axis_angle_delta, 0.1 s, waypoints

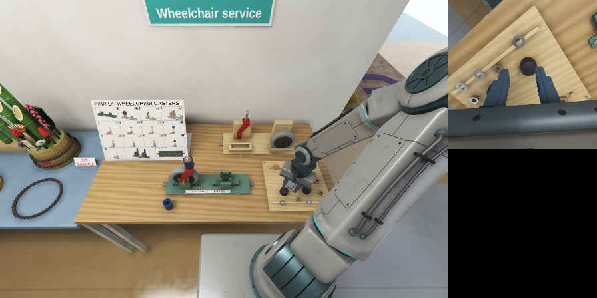R 366 -112 109, 0 0 -100, 53 85 0, 35. Base. Head 0 51. Camera 0 150 800, 63 0 -78, 0 -100 0

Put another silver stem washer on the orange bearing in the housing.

position: -1.5 -8.5 -3.1; rotation: -0.14 0.00 -0.99 2.9
base: 0.0 0.0 0.0
head: -0.2 0.0
